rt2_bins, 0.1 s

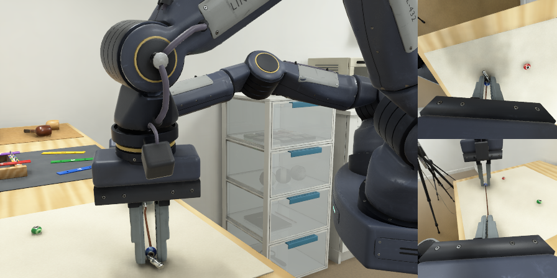R 480 343 23, -39 77 -50, 89 45 0, 2. L 400 502 16, 5 -11 -99, 90 44 -1, 13. Camera 216 897 230, 27 -94 -19, -96 -27 -1

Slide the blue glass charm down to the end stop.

0 128 128 128 128 128 128 254 128 129 128 128 128 128 232
